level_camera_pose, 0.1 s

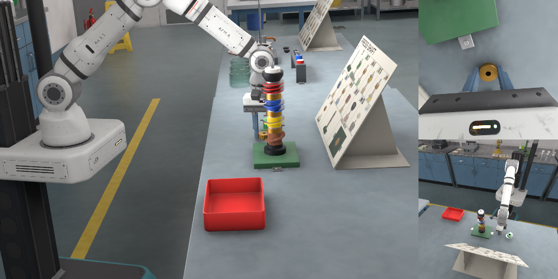R 126 587 1682, 0 100 0, -98 0 21, 36. Camera 1383, -2 33 94, 100 7 0
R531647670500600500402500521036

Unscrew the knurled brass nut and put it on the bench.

R531647670500600500402500521020
